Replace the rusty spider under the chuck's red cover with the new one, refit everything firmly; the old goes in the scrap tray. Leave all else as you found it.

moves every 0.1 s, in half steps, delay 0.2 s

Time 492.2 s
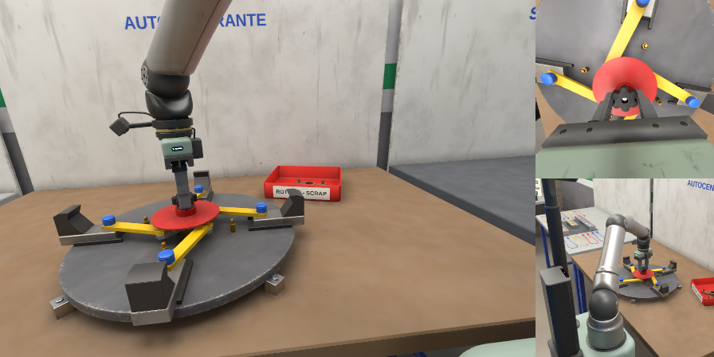C517 R458548368500600500487500599042e514453307

R502500501500586500500
R502500501500542500500
hold
hold
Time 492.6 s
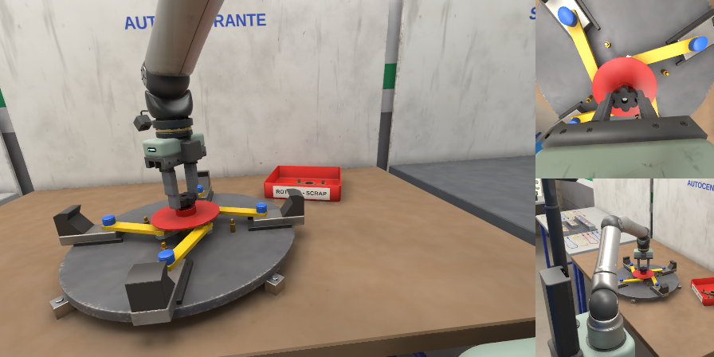C517 R458548368500600500547500588042e511454303

R502500501500500500513
hold
R500500500
hold
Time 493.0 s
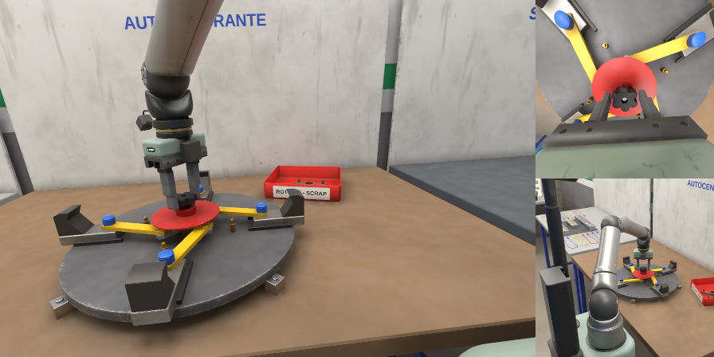C517 R459548369500600500547500588055e511454303

R498500499500492500500
R500500500500452500500
R500500500500412500500
R500500500500396500500e512496514
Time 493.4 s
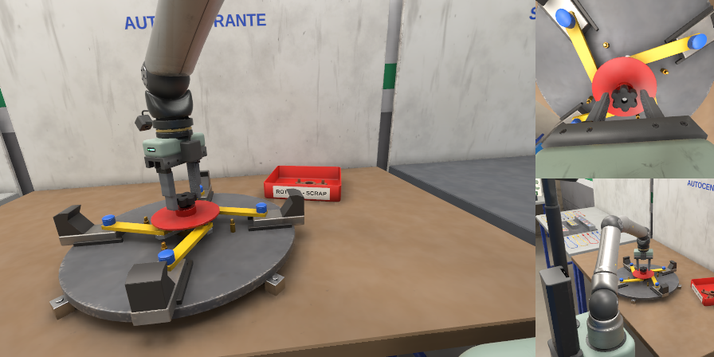C517 R458548369500600500532500595055e512454304

R500500500500392500500
R500500500500390500500
R500500500500390500500
R500500500500392500500
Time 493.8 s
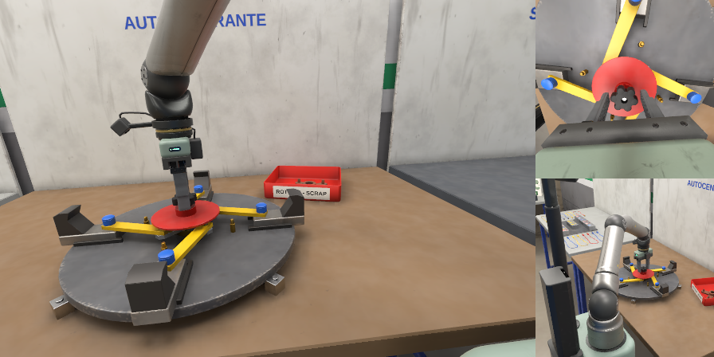C517 R458548369500600500452500588055e515452308

R500500500500392500500
R500500500500392500500
R500500500500392500500
R500500500500392500500
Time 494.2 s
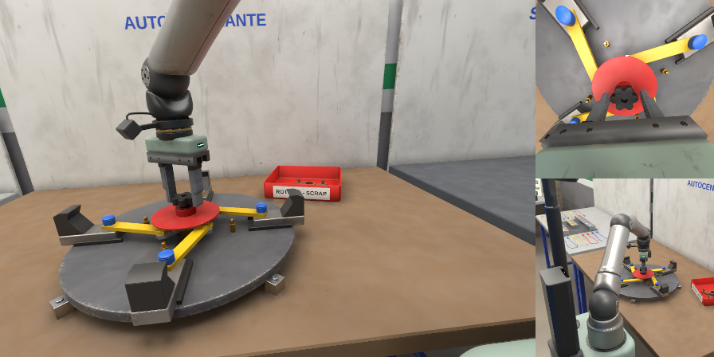C517 R458548369500600500401500514055e519451313

R500500500500392500500
R500500500500392500500
R500500500500392500500
R500500500500392500500
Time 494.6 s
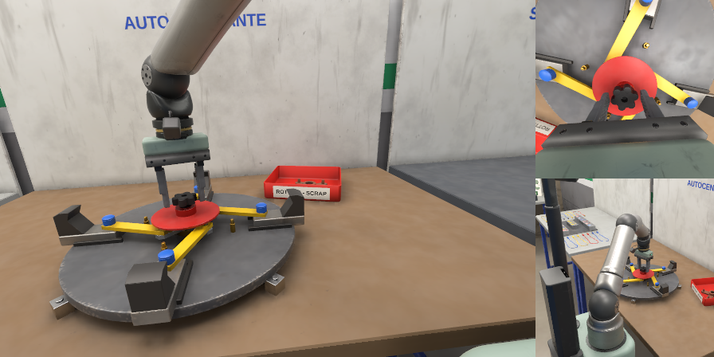C517 R458548369499600500417500444055e524451318

R500500500500392500500
R500500500500392500500
R500500500500390500500
R500500500500390500500
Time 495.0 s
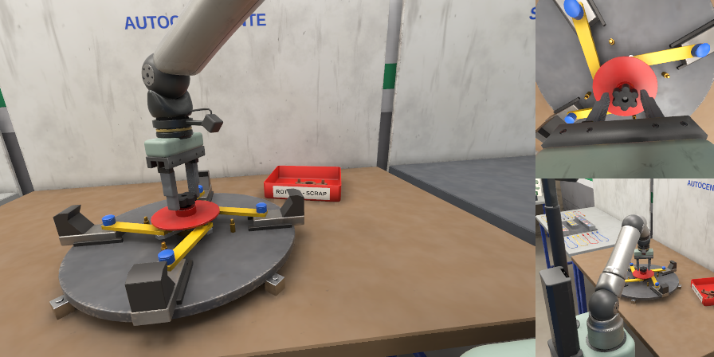C517 R458548369500600500486500401055e528452324

R500500500500400500500
R500502500500440500500
R500502500500480500500
hold
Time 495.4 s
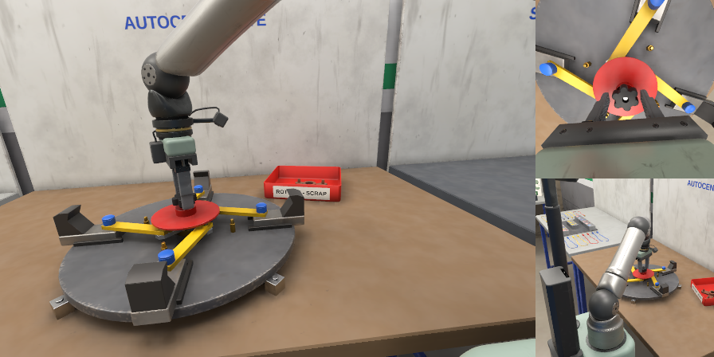C517 R458548369500600500552500415055e531454328

R501498498500500500500
R500500500500500500460
R500500500500500500460
R500500500500500500460
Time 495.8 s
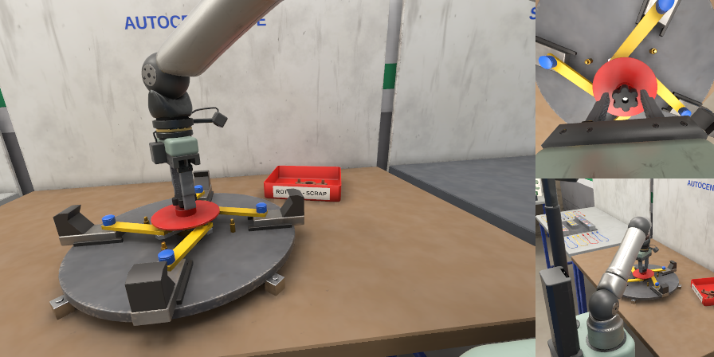C517 R459548369500600500553500415051e531454328

R499500502502500501490
R499500502502508501490
R497500501502548501490
R498500499502592501500
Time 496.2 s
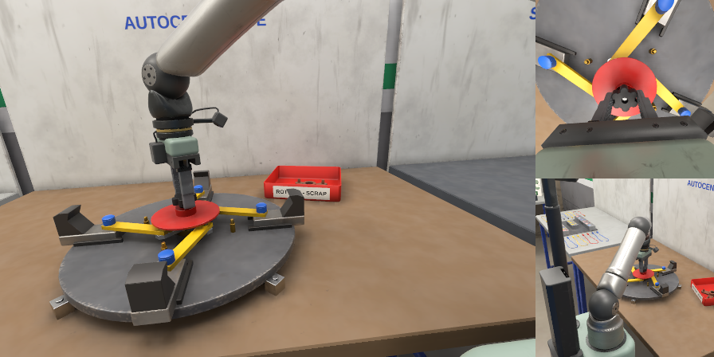C517 R459548368500600499551499414042e531454328

R498500499500610500500
R500500500501614498500
R499500502501614498500
R499500502501612498500
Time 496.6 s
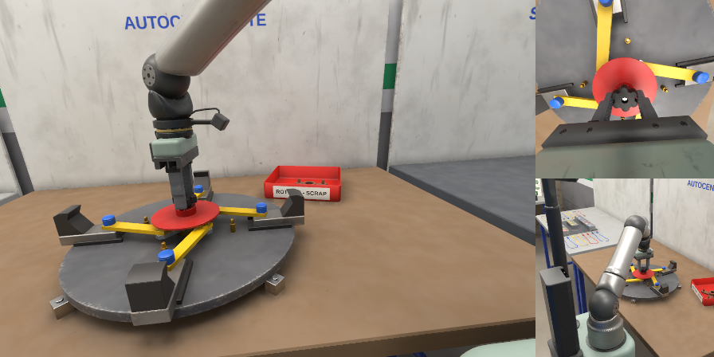C517 R459548368500600499477499403042e527452323

R499500502501612498500
R499500502501614498500
R499500502501614498500
R499500502501614498500
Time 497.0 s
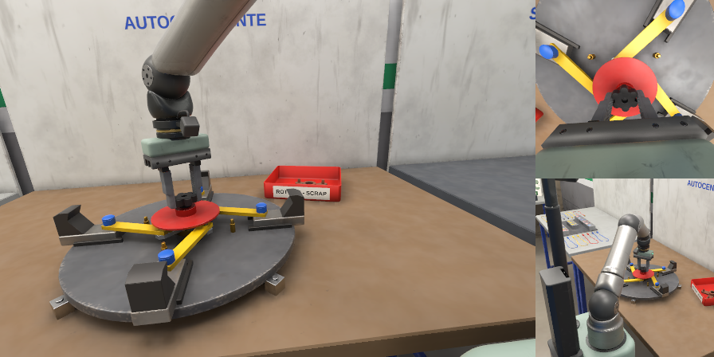C517 R459548368500600499411499455042e523451318

R499500502501612498500
R499500502501612498500
R499500502501614498500
R499500502501614498500
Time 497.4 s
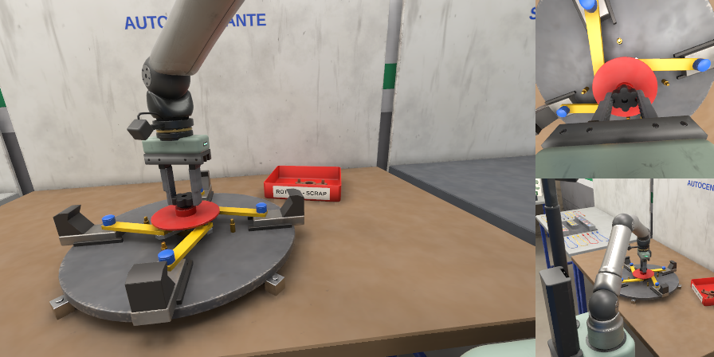C517 R459548368499600500408500539042e519451312

R500500500501612498500
R500500500499608497500
R500500500498588499500
R500500500498566499500
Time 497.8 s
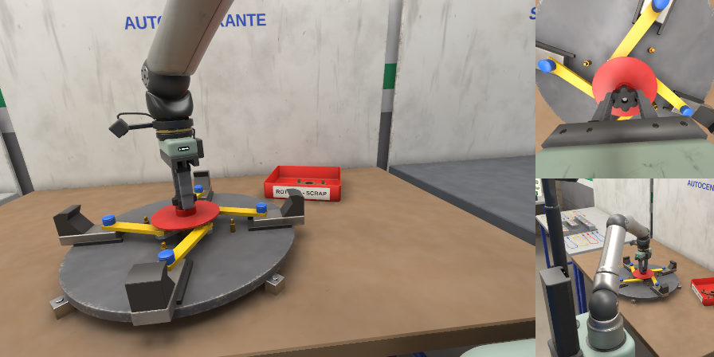C517 R458548368500600500469500595042e514452307

R500500500498550499500
R500500500500540500500
R500500500500526500500
hold
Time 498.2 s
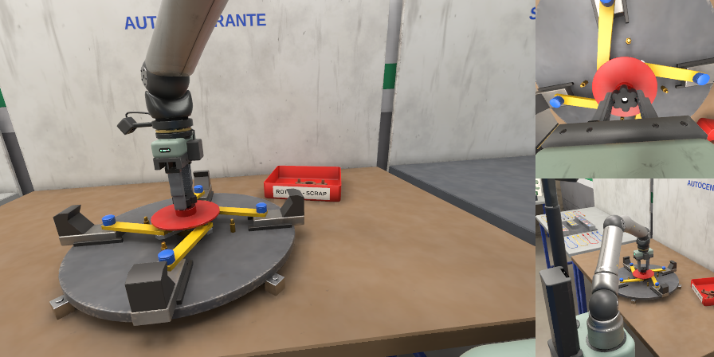C517 R458548368500600500506500600043e512453305

hold
R502500501500508500517
hold
hold
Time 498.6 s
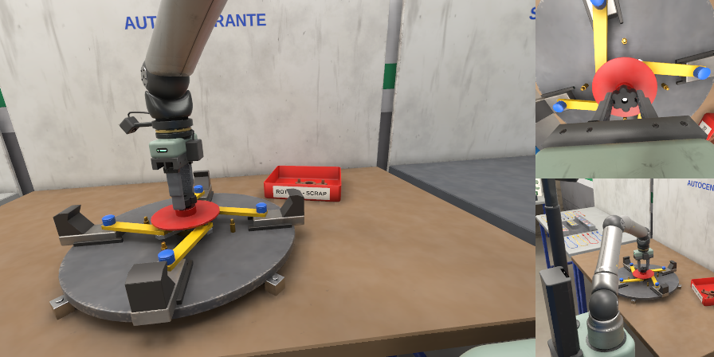C517 R458548368500600500509500600056e512453305

hold
R500496500
R500472500
R502444497500500500520
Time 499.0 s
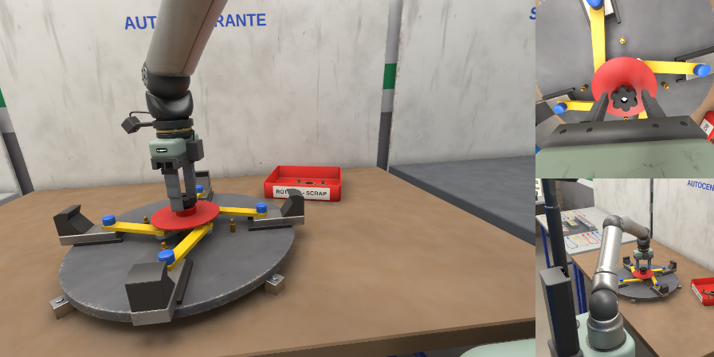C517 R459548369500600500511500599060e512453305

R514426488
R525418478
R531414472
R533416473
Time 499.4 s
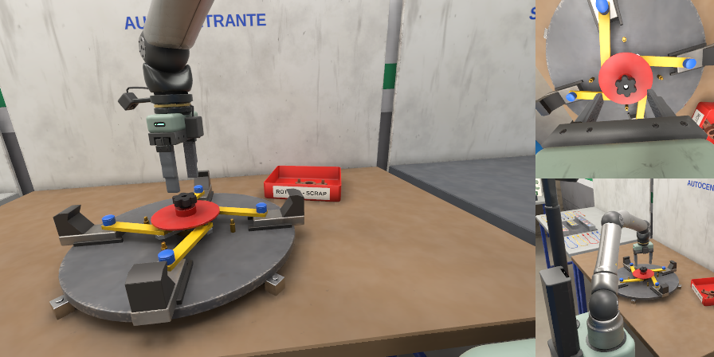C517 R461533366499600500511500599080e517445301

R530428478
R522444483
R511470490
hold
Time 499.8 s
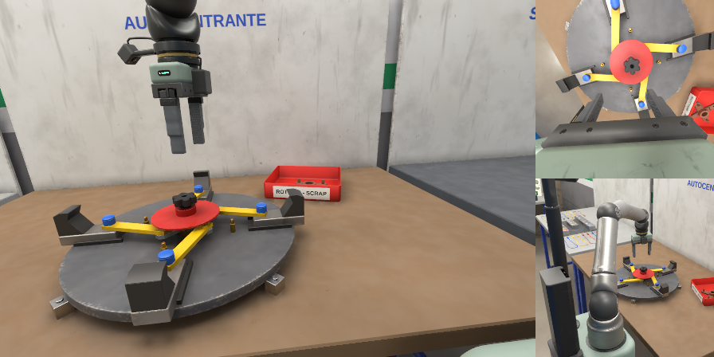C517 R468517361499600500511500599080e525435295

R500502500
hold
hold
hold
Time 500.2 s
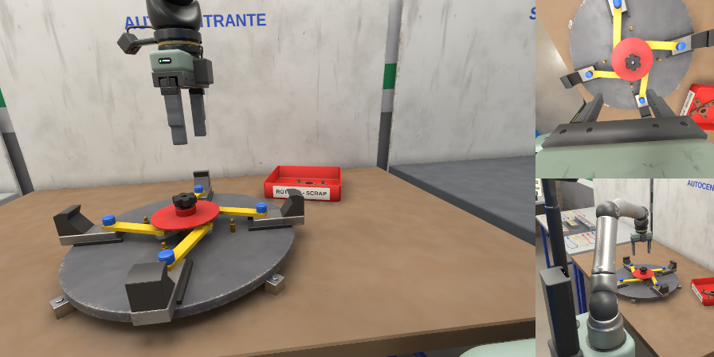C517 R468516360500600500511500599080e526434294

hold
hold
hold
hold
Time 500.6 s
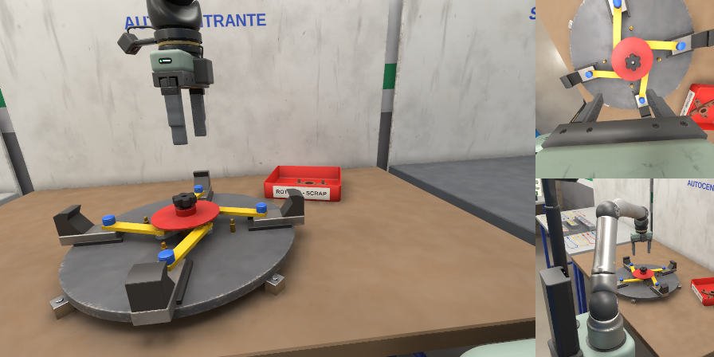C517 R468516360500600500511500599080e526434294

hold
hold
hold
hold
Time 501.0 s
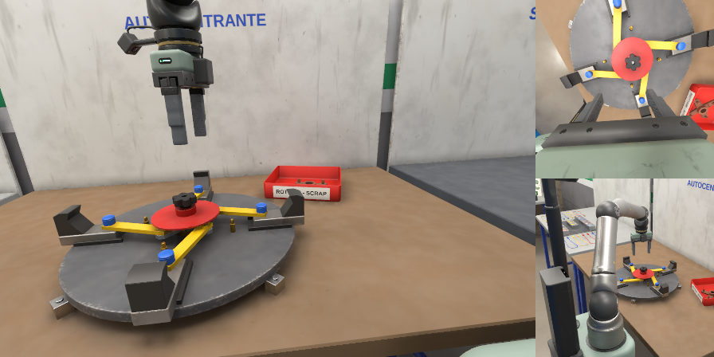C517 R468516360500600500511500599080e526434294

done
